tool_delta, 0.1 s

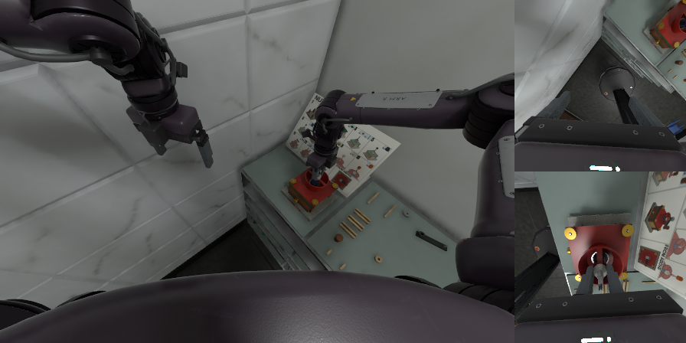R 232 567 384, 9 99 -11, 77 0 64, 23. L -163 304 258, 0 100 0, 95 0 -30, 110. Base. Camera 744, 0 82 57, 100 0 0

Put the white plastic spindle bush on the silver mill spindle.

R499500500500500500477 L499500500500500500500 B500500500
